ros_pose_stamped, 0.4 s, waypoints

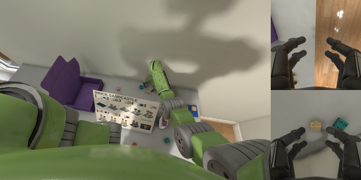R 549 -33 64, -6 2 -100, 45 89 -1, 45, tips 19 -31 147, 18 31 146, -18 30 146, -18 -30 146. L 36 506 221, 0 0 -100, -100 0 0, 46, tips 18 31 147, 18 -31 147, -18 -31 147, -18 31 147. Base. Camera 94 13 880, 45 8 -89, 17 -98 0
right_pose: {position: {x: 0.5492, y: -0.0330, z: 0.0643}, orientation: {x: -0.230, y: -0.973, z: -0.004, w: 0.032}}
right_gripper: {position: 0.0453}
right_thumb: {thumb_x: 0.0187, thumb_y: -0.0307, thumb_z: 0.1466}
right_index: {index_x: 0.0184, index_y: 0.0305, index_z: 0.1464}
right_middle: {middle_x: -0.0184, middle_y: 0.0304, middle_z: 0.1462}
right_ring: {ring_x: -0.0184, ring_y: -0.0304, ring_z: 0.1462}
left_pose: {position: {x: 0.0363, y: 0.5060, z: 0.2209}, orientation: {x: 0.706, y: -0.708, z: 0.000, w: 0.001}}
left_gripper: {position: 0.0456}
left_thumb: {thumb_x: 0.0184, thumb_y: 0.0308, thumb_z: 0.1465}
left_index: {index_x: 0.0184, index_y: -0.0308, index_z: 0.1466}
left_middle: {middle_x: -0.0184, middle_y: -0.0308, middle_z: 0.1466}
left_ring: {ring_x: -0.0184, ring_y: 0.0309, ring_z: 0.1466}
base: {forward: 0.0000, left: 0.0000, turn_left: 0.000}

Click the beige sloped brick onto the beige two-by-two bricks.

right_pose: {position: {x: 0.5504, y: -0.0342, z: 0.0223}, orientation: {x: -0.230, y: -0.973, z: -0.005, w: 0.030}}
right_gripper: {position: 0.0451}
right_thumb: {thumb_x: 0.0187, thumb_y: -0.0308, thumb_z: 0.1466}
right_index: {index_x: 0.0184, index_y: 0.0301, index_z: 0.1463}
right_middle: {middle_x: -0.0184, middle_y: 0.0303, middle_z: 0.1462}
right_ring: {ring_x: -0.0184, ring_y: -0.0302, ring_z: 0.1461}
left_pose: {position: {x: 0.0367, y: 0.5060, z: 0.2209}, orientation: {x: 0.706, y: -0.708, z: -0.001, w: 0.000}}
left_gripper: {position: 0.0459}
left_thumb: {thumb_x: 0.0184, thumb_y: 0.0305, thumb_z: 0.1461}
left_index: {index_x: 0.0184, index_y: -0.0311, index_z: 0.1466}
left_middle: {middle_x: -0.0184, middle_y: -0.0311, middle_z: 0.1466}
left_ring: {ring_x: -0.0184, ring_y: 0.0312, ring_z: 0.1466}
base: {forward: 0.0002, left: -0.0002, turn_left: 0.000}
